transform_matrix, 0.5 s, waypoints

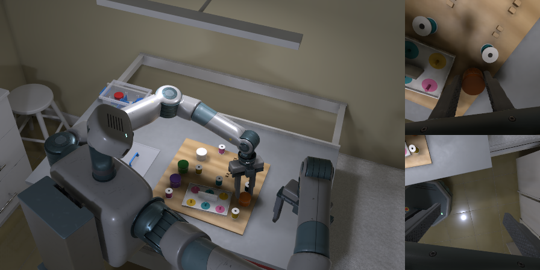R 334 -503 362, 0 0 -100, 0 -100 0, 128. L 568 -185 53, -8 -12 -99, 85 -53 0, 46. Base. Camera -430 -724 1431, 57 44 -69, 64 -77 4
right matrix: 1.000 0.000 -0.002 0.334 0.000 -1.000 0.002 -0.503 -0.002 -0.002 -1.000 0.362; gripper: 0.128
left matrix: 0.525 0.848 -0.075 0.568 0.840 -0.531 -0.116 -0.185 -0.138 -0.002 -0.990 0.053; gripper: 0.046
base: 0.000 0.000 0.000

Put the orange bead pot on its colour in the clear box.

right matrix: 1.000 0.000 -0.001 0.334 0.000 -1.000 0.001 -0.503 -0.001 -0.001 -1.000 0.362
left matrix: 0.526 0.848 -0.070 0.571 0.839 -0.531 -0.119 -0.161 -0.139 0.004 -0.990 0.112; gripper: 0.045
